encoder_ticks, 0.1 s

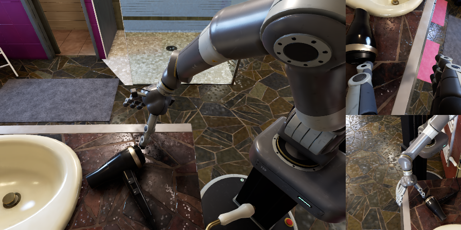R joints 3 34 -72 131 79 56 -46, 352 -456 83, 47 -29 -83, -36 -92 12, 152, tips 0 -93 176, 30 90 178, 0 90 178, -30 90 178. Torso joints 744. Camera 574 10 652, -44 -53 -72, -78 63 2
2084,2440,1227,3541,2944,2686,1527,152,0,-93,176,30,90,178,0,90,178,-30,90,178,744

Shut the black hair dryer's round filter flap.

2016,2398,1167,3554,2898,2661,1580,152,0,-92,176,30,90,178,0,90,178,-30,90,178,744
